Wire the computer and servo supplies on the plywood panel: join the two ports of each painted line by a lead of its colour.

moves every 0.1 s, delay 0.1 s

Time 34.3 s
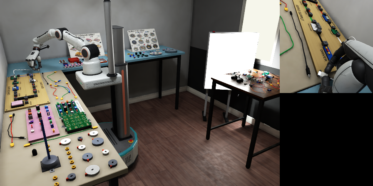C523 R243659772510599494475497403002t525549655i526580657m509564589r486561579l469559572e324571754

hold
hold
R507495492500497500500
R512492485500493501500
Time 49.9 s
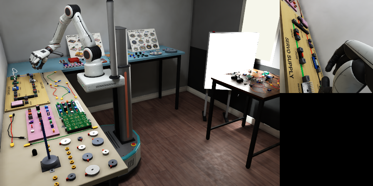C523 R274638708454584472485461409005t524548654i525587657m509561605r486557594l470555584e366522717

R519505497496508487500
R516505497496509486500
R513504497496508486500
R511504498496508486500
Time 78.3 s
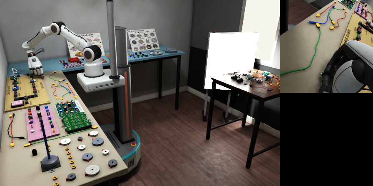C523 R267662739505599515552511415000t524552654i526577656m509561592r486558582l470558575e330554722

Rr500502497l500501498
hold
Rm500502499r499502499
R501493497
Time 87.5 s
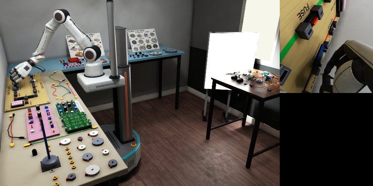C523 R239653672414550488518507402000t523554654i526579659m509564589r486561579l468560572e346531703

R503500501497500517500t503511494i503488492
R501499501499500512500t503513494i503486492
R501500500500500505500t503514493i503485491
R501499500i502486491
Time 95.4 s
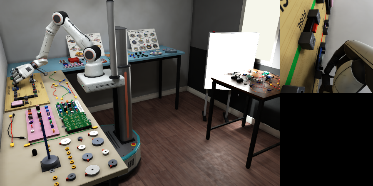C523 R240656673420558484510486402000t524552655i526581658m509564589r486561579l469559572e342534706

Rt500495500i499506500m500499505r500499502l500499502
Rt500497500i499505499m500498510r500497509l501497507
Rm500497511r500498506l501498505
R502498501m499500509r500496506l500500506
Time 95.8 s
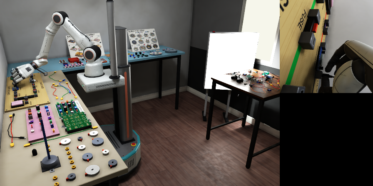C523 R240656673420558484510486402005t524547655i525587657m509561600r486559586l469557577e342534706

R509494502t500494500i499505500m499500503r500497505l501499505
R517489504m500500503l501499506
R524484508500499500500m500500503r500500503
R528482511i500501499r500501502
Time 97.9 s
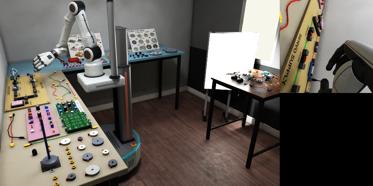C523 R279636694421558484510486401014t524542655i524592656m509562605r486557594l469556584e377516710

Rm500500501 B471465500
B467459500
B465457500
B467459501
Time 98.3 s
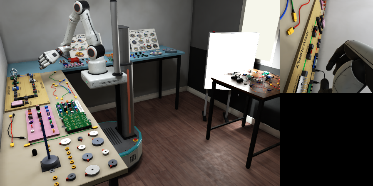C523 R284636716420558483510486402014t524541655i524592656m509561605r486557594l469556584e382516731

B472465501
B480475500
B489487499
hold
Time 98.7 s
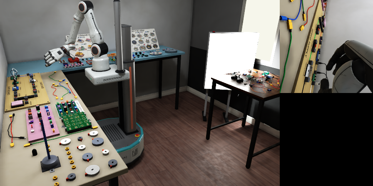C523 R287636731421558483510485402014t524541655i524592656m509561605r486557594l469556584e384516746

hold
hold
hold
hold
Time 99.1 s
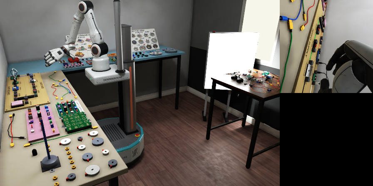C523 R287636730421558483510486402014t524541655i524592656m509561605r486557594l469556584e384516745

hold
R501500498
R505500491500500499500
R510500481499500497500
R514500472499501493500
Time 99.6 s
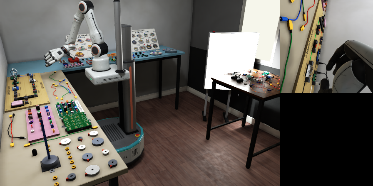C523 R288636728421559483510485402014t524541655i524592656m509561605r486557594l469556584e386515744

R515500467498502489500
R513500464498503485500
R510500464498504483500
R507500462497506483500
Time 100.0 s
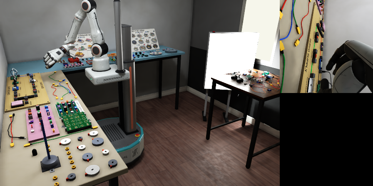C523 R294637713433573485503482402014t524541655i524592656m509561605r486557594l469556584e395513736

R506501459497507483500
R505503456497509485500
R503505451497511486500
R503507449497513489500
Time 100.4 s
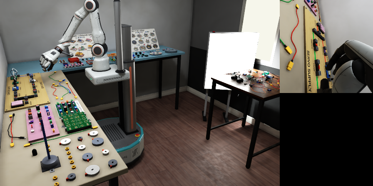C523 R298640692454588492482481403014t524541655i524592656m509561605r486557594l469556584e400512732

R503507447496514491500
R507507449496514493500
R508507454496513496500
R509506461496511497500
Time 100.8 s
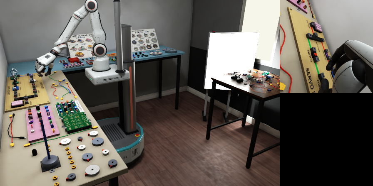C523 R302644670464593497459481411014t524542655i524592656m509561605r486557594l469556584e398512729

R509505468495510498500
R509503471495509498500
R510502475495508499500
R510500476495508500500
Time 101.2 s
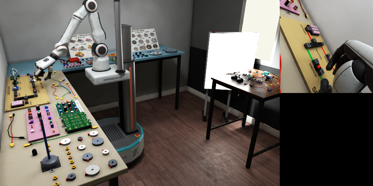C523 R306646658467594497447479418014t524542655i524592656m509561605r486557594l470556584e397513726

R513500478495508499500
R515500479496509498500
R518500481497509497500
R521499482497509496500
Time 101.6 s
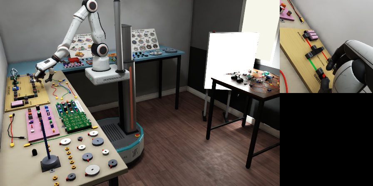C523 R312646648469595495436476427014t524542655i524592656m509561605r486557594l470556584e398513723

R523499485497509495500
R525499486497509493500
R527498487496509493500
R529497487495510493500
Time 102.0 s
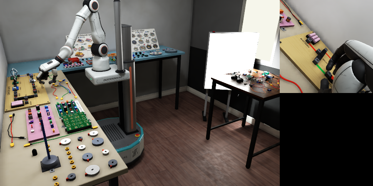C523 R323646641476597495425478437014t524542655i524592656m509561605r486557594l470556584e401512724

R533499485495512492500
R536502481494514491500
R529507477495512492500
R521513474497510493500
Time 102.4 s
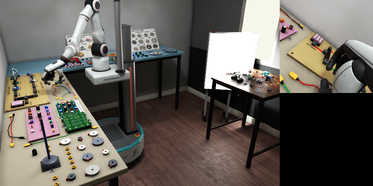C523 R340647632487599490412484456014t524542655i524592656m509561605r486557594l470556584e403513721

R513518478499507494500
R506520486499504496500
R502513495499502498500
R500504499
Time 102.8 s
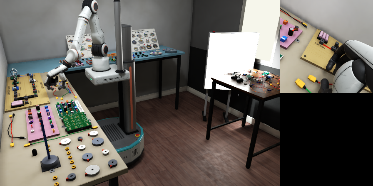C523 R344655625492599490408489463014t524542655i524592656m509561605r486557594l470556584e400515710

hold
hold
hold
hold
hold
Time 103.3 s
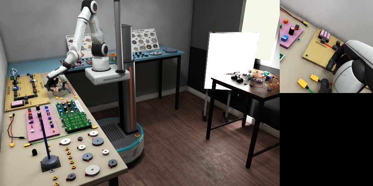C523 R344654624492599489408489463014t524542655i524592656m509561605r486557594l470556584e400515710

R499499502
hold
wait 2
R501508497502500500500
R501516494504500501500
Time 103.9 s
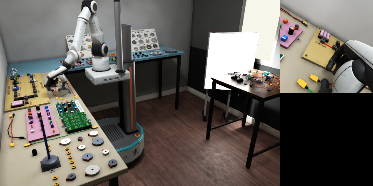C523 R344655625492599490408489463014t524542655i524592656m509561605r486557594l470556584e399515708

R501521494505500502500
R501520496504500502500
R501518498
R500513500
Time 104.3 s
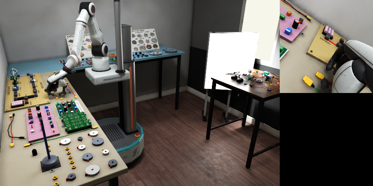C523 R344664622490599496408490463014t524542655i524592656m509561605r486557594l470556584e397519698

R500506502
hold
hold
R500500501
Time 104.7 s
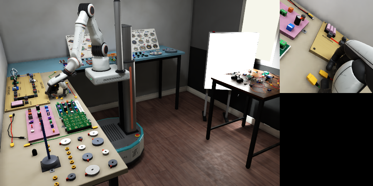C523 R344666622490599496408489463013t524542655i524592656m509561605r486557594l470556584e396520697

Rt500502500i500497500
R500500501500500500500t500505500i500495500
hold
Ri501495500
Rt500502500i501495500
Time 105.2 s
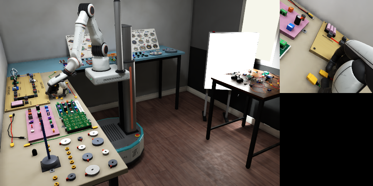C523 R344666622490599496408490463008t524545655i525588657m509561605r486557594l470556584e396520697

Rt500502500i501495500
Rt500503500i500495500
Rt500504500i500495500
Rt500504500i500495500
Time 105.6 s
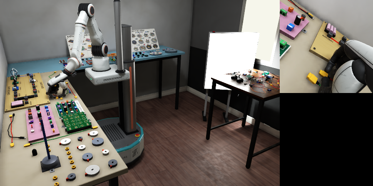C523 R344666622490599496408490463003t524548655i526582657m509561605r486557594l470556584e396520697

Rt500501499i500498499
Rt501504498i501495498m500500498r500500498l501500498
Rt501507497i502493496m500499495r500500496l501501496
R500499501t501508497i502492496r500500496
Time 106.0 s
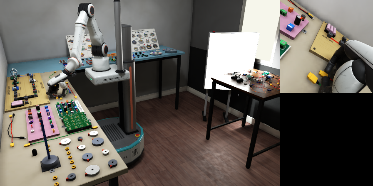C523 R344666622490599496408490463001t524548655i526580657m509561603r486557591l470556582e396520697

R500497501m500500495r500500496l501501496
R500493501m500500495r500500496l501501497
R500488501r500500496l500501497
R500486501m500500496r500501496l500501497
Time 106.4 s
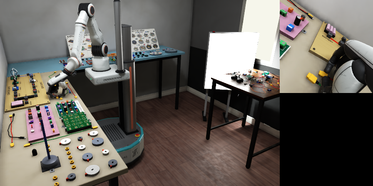C523 R344664622490599496408489463000t524549655i527580657m509561597r486557586l470558578e397519699

R500490501m500500496r499501496l500501497
hold
Rm500501496r499501497l500501497
hold
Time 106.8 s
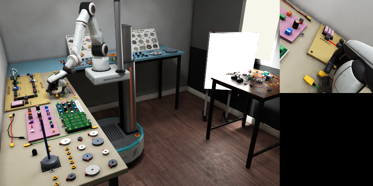C523 R344661622490599496408489463000t524549655i527580657m509561593r486558583l469559575e398518701

R499498501
R498489503499496502500m500502498r500502498l500500499
R497480505499492503500
R493482508500488504500
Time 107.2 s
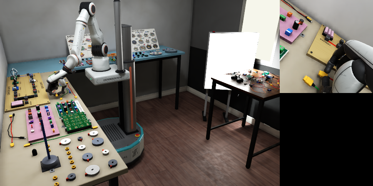C523 R344659623488599495410487459001t524549655i527580657m509563590r486559580l469559573e399516706

R489489511501484505500
R488494512501482505500
R489495511502482505500
R491494510502483505500
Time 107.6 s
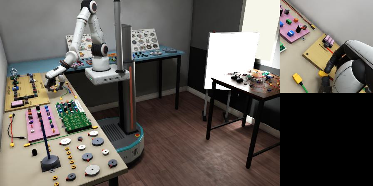C523 R339654627482598494423482438002t524549655i527580657m509564589r486560580l469559573e398514713

R492493509502483505500
R492493507502483506500
R492495506503484506500
R492499506503484506500
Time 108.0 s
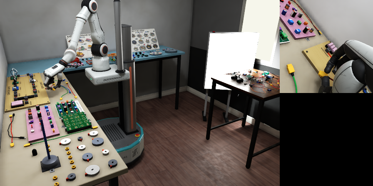C523 R334651630475596492446479418002t524549655i527580657m509564589r486560580l469559573e398514718

R493502506503484505500
R494504508504484505500
R494505508504484505500
R495506508503484504500
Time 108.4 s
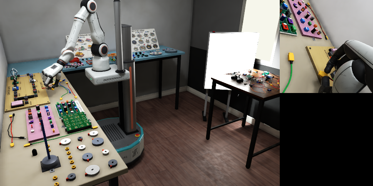C523 R331653633469595492466481408002t524549655i527580657m509564589r486560580l469559573e395514718

R494506509503483504500
R493506509503482504500
R492506509502482504500
R492506509502482503500
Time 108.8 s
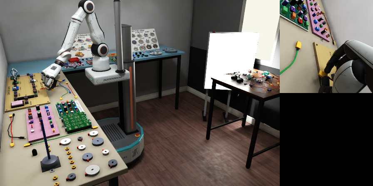C523 R327655636465593487492484402002t524549655i527580657m509564589r486560580l469559573e390515717

R492505509503482502500
R491504509503482502500
R490503510503482502500
R489506511504482502500
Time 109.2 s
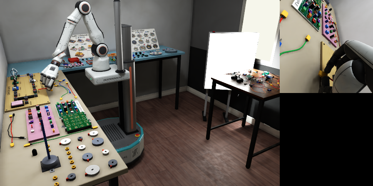C523 R323658640465592481523489403002t524549655i527580657m509564589r486560580l469559573e383517716

R488511512504482501500
R491515509504486500500
R495516505503491500500r500501499
R497512501504495496500t500504499i500497499r500501500
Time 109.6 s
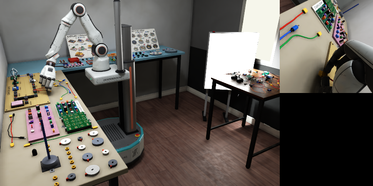C523 R319664643469593479543494410002t524549655i527580657m509564589r486560579l469559573e373521714

R497506500506497489500t500499500i500501500r500499500
R496502499508498485500r500499500
R495503499510498483500t500498500i500502500
R496502499510498483500t500498500
